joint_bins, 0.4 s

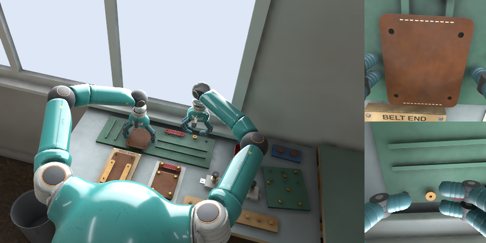R joints 113 47 -71 76 92 -94 -36, 599 -106 110, 0 -1 -100, 1 100 -1, 29, tips 0 -24 130, 12 22 131, -12 22 131. L joints 120 54 -98 87 -80 71 -34, 572 140 33, 1 1 -100, -1 -100 -1, 108, tips 0 64 145, 12 -62 147, -12 -62 147. Torso joints 371. Base. Camera -372 -207 1158, 69 12 -71, 23 -97 7

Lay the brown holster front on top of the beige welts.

128 128 128 128 128 128 128 57 128 128 128 128 128 128 128 128 128 127 128 128 128 127 127 128 200 128 123 128 128 131 128 128 131 128 128 128 128 128
